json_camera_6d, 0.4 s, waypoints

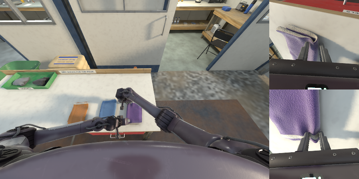R -55 121 827, 21 42 88, -98 8 19, 26. L -64 257 731, 40 23 89, -91 21 35, 26. Base. Head 0 54. Camera 1595, 0 -58 -81
{"right": {"position": [-0.055, 0.121, 0.827], "rotation": [-0.011, 0.902, -0.431, -0.978, 0.081, 0.194], "gripper": 0.026}, "left": {"position": [-0.064, 0.257, 0.731], "rotation": [0.105, 0.950, -0.295, -0.911, 0.211, 0.354], "gripper": 0.026}, "base": [0.000, 0.000, 0.000], "head": [-0.001, 0.948]}

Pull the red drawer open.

{"right": {"position": [-0.081, 0.114, 0.816], "rotation": [-0.019, 0.904, -0.428, -0.992, 0.035, 0.119], "gripper": 0.026}, "left": {"position": [-0.090, 0.253, 0.723], "rotation": [0.110, 0.948, -0.298, -0.904, 0.220, 0.366], "gripper": 0.026}, "base": [0.000, 0.000, 0.000], "head": [-0.001, 0.949]}
